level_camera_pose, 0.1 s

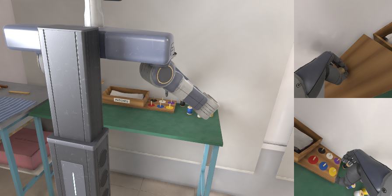R 146 488 1235, 4 98 17, 22 -17 96, 56, tips 15 12 124, 21 82 125, 4 82 126, -13 82 122, -28 85 109. L -445 531 1441, 0 100 0, -14 0 -99, 6, tips 16 -33 123, 22 -50 125, 3 -58 127, -12 -49 122, -28 -50 110. Base. Camera 631, 1 40 92, 100 -4 0
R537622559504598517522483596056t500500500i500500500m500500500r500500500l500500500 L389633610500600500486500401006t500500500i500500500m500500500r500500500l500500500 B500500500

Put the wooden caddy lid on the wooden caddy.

Ri500501500m500499500l500499500 L393628609500600500485500401000t501480493i498510495m501515493r500501500
